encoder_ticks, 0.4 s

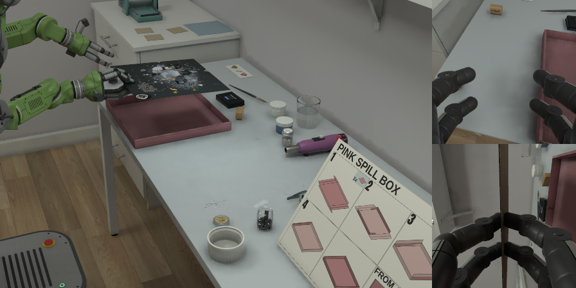R joints -49 -35 14 106 70 58 82, 447 -66 939, 100 0 0, 0 -1 -100, 0, tips 18 -5 145, 18 5 145, -18 4 145, -18 -6 145. L joints 5 -61 49 110 159 50 -93, 442 255 918, 80 17 -57, 21 -98 0, 60, tips 18 38 147, 18 -38 147, -18 -38 147, -18 38 147. Torso joints 725. Base. Camera -24 -1751 1651, 37 80 -48, 91 -41 1
1491,1645,2204,3256,2842,2705,2977,0,18,-5,145,18,5,145,-18,4,145,-18,-6,145,2103,1353,2605,3297,3851,2619,990,60,18,38,147,18,-38,147,-18,-38,147,-18,38,147,725,0,0,2048

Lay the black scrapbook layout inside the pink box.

1495,1642,2202,3258,2839,2700,2985,0,18,23,127,18,-32,117,-18,-34,116,-18,31,118,2095,1352,2604,3299,3840,2620,1001,61,18,38,147,18,-38,147,-18,-38,147,-18,38,147,725,18,65,2048
